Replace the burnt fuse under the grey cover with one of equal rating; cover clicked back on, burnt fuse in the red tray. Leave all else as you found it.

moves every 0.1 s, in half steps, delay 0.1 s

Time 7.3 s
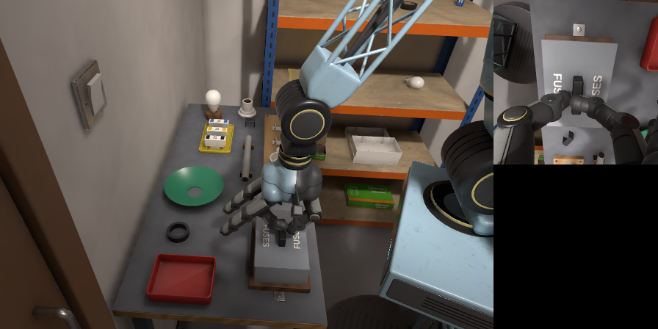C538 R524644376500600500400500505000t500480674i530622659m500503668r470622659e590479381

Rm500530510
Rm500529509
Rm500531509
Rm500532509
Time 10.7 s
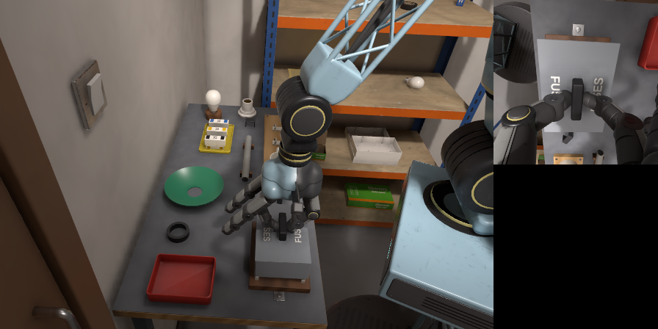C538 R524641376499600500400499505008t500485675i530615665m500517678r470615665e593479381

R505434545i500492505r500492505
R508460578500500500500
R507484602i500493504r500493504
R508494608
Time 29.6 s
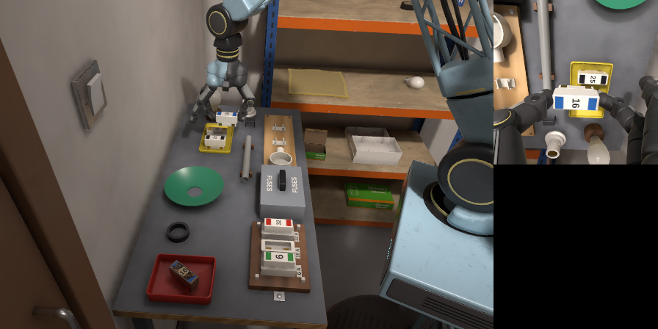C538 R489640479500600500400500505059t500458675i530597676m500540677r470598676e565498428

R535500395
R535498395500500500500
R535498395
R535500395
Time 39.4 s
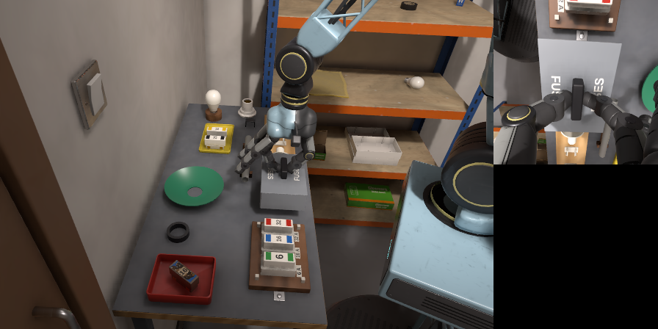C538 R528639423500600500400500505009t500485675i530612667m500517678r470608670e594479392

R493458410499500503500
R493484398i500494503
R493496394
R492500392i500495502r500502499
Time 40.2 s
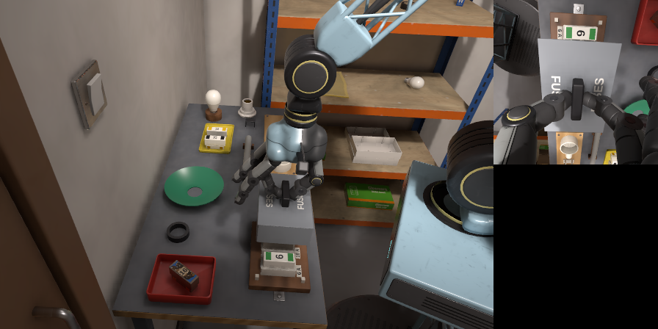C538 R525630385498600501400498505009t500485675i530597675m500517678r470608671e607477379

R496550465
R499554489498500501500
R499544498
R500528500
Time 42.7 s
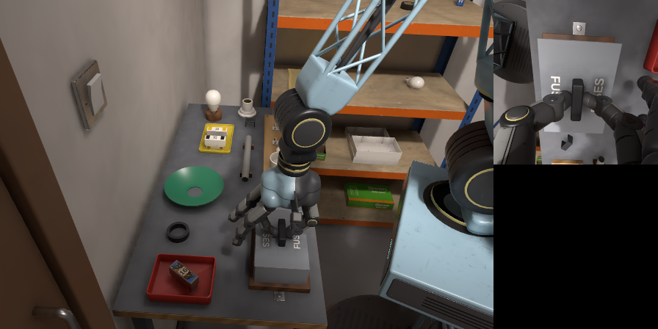C538 R524648376499600500400499504008t500484674i530595676m500516677r470608670e586480385

hold
R503494501
hold
hold
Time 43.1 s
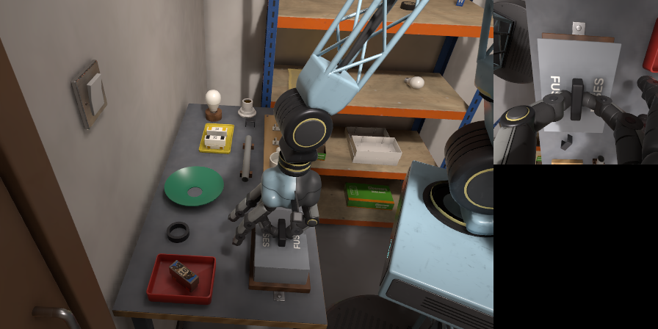C538 R524647376499600501400499504009t500484675i530595676m500516677r470608670e586480385

R500498500t500517493m500474488
R500500500t500499500m500499500
Rm500500501
Rm500500499
R501500502t500500499m500500499
Rt500499499m500500499
R500500500t500495500i500502499m500504500r500501499
Rt500490501i500515492m500507500r500509494
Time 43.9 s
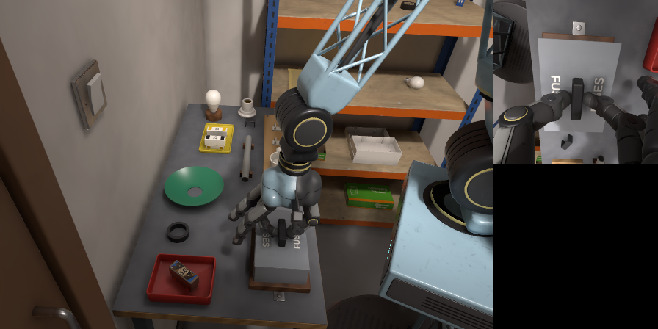C538 R524647377499600501400499504014t500482675i530595676m500519678r470608670e586480385

Rt500492501i500517491m500507500r500513490
R500496500t500497501i500516490m500502500
R500486500t500495500i500515489m500502500r500509493
R503470501t500493500i500513490m500505500
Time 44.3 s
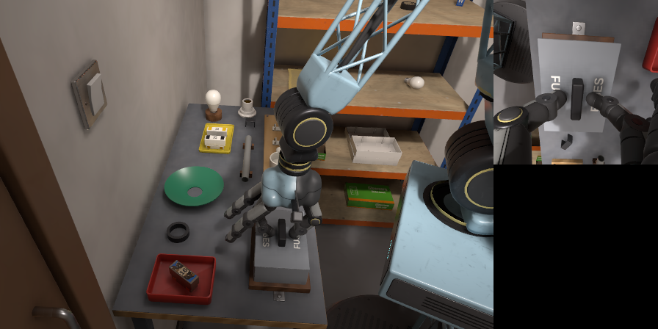C538 R524647376499600501400499504028t500474675i530609669m500526678r470617664e587480385

R504448500t500490500m500509500r500503497
R506432499t500489500m500511500r500502498
R512418500t500488500m500511500r500503497
R516414500499502498500t500488500i500501499m500511500r500504496
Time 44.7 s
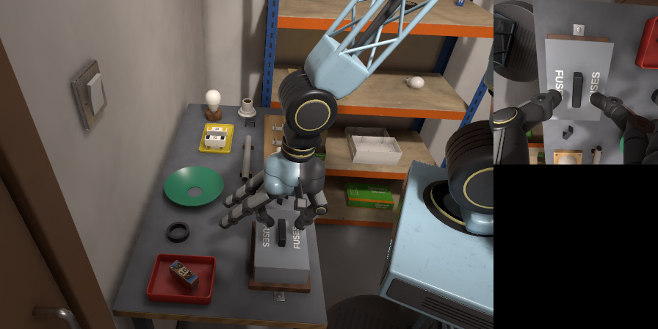C538 R524639376498600501400498504041t500467676i530623658m500532678r470622660e598478381

R520420498t500490500m500509500r500504496
R518434499498500497500
R512454500r500505496
R507470501
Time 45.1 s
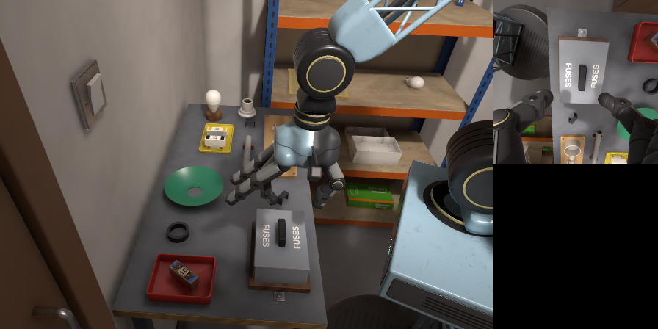C538 R528621376499600500400499504067t500454676i530624657m500544678r470622660e617477374

Rr500503497
hold
Rr500499500
R500500500
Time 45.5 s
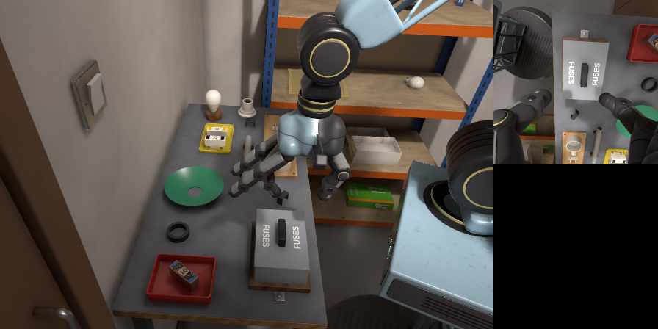C538 R529618376500600500400500504069t500452676i530624657m500545678r470625656e621477373

hold
Rr500501500
Rr500500501
Rr500500501
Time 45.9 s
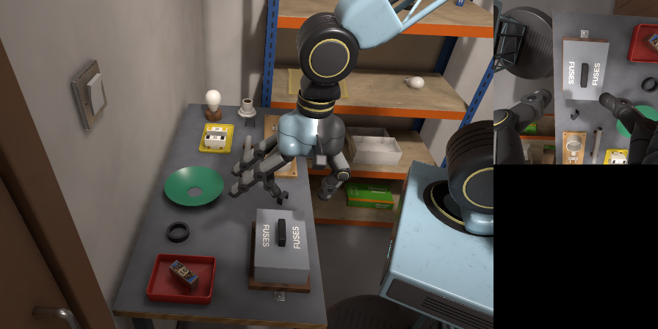C538 R529618376500600500400500504069t500452676i530624657m500545678r470625656e621477373

hold
hold
Rr500501499
hold
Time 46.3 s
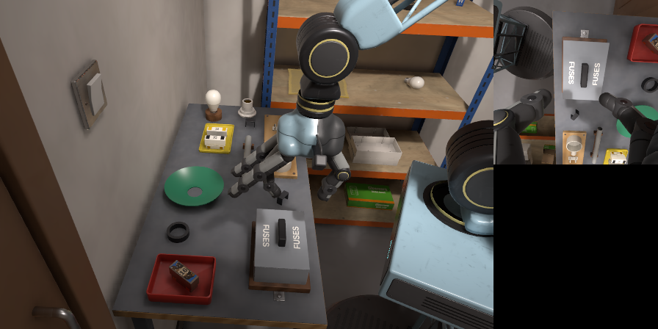C538 R529618376500600500400500504069t500452676i530624657m500545678r470623658e620477373

hold
hold
hold
hold
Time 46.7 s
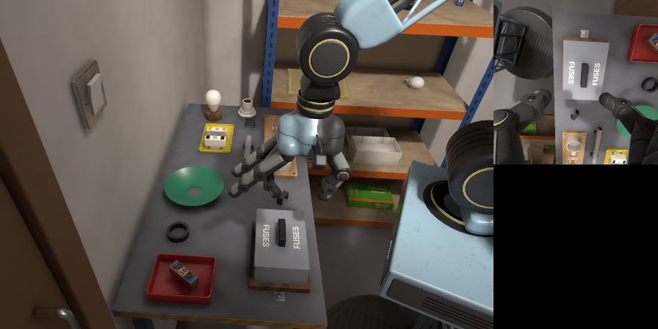C538 R529618376500600500400500504069t500452676i530624657m500545678r470623658e620477373

hold
hold
hold
hold
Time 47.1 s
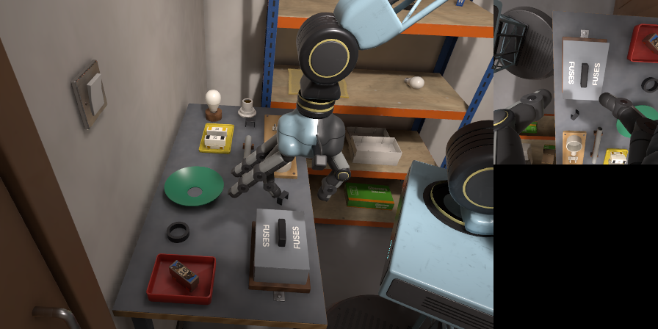C538 R529618376500600500400500504069t500452676i530624657m500545678r470623658e620477373

done
